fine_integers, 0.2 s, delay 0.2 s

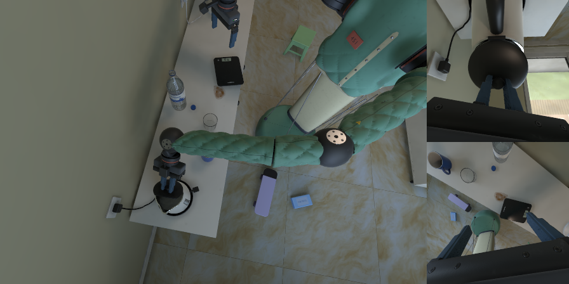R 594 -366 465, 0 0 -100, 0 -100 0, 110. L 1102 -2 282, 52 50 -69, -55 82 18, 23. Camera 1035 151 1099, -22 -24 -95, -82 57 5
59433,-36609,46505,-31401,9,25,11000,110161,-159,28216,-6108,23056,4969,2323

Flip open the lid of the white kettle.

59438,-36612,46494,-31410,12,12,11000,107613,-2869,29245,-6417,21774,6606,1912
